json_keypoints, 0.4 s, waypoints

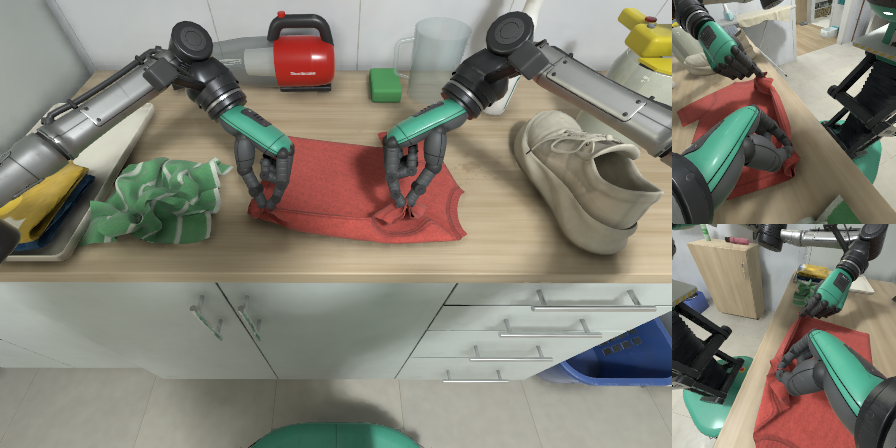R 435 -99 953, -53 4 -84, 8 100 0, 0, tips 14 42 122, 17 55 125, 6 45 63, -10 43 56, -22 42 51. L 454 106 925, -48 6 -88, 12 99 0, 0, tips 15 -41 123, 17 -53 124, 6 -45 63, -10 -43 56, -22 -42 51. Base. Head 0 46. Camera 131 0 1293, 60 0 -80, 0 -100 0
{"right": {"points": [498.8, -104.5, 1053.9, 434.0, -109.5, 952.6, 435.6, -89.5, 952.5], "thumb": [14.4, 42.2, 122.2], "index": [16.7, 54.7, 124.5], "middle": [6.3, 45.4, 62.5], "ring": [-9.9, 42.7, 55.7], "little": [-21.8, 41.9, 50.8]}, "left": {"points": [511.5, 99.3, 1029.9, 455.6, 115.9, 924.6, 453.1, 96.1, 924.6], "thumb": [15.3, -40.9, 122.7], "index": [16.6, -53.4, 123.7], "middle": [6.5, -44.7, 62.6], "ring": [-9.7, -43.3, 55.7], "little": [-21.9, -42.0, 50.6]}, "base": [0.0, 0.0, 0.000], "head": [0.001, 0.801]}

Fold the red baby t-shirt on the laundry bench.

{"right": {"points": [526.5, -105.6, 1036.3, 455.9, -113.5, 939.1, 456.5, -93.6, 939.1], "thumb": [21.0, 77.0, 101.1], "index": [24.6, 16.9, 99.9], "middle": [6.2, 44.6, 63.2], "ring": [-10.1, 42.6, 55.6], "little": [-21.4, 41.6, 51.4]}, "left": {"points": [529.8, 97.4, 1020.3, 464.1, 114.6, 920.9, 462.0, 94.7, 920.8], "thumb": [21.5, -77.7, 100.6], "index": [24.9, -18.4, 100.6], "middle": [6.4, -44.5, 63.3], "ring": [-10.0, -42.8, 55.8], "little": [-21.3, -41.4, 51.0]}}
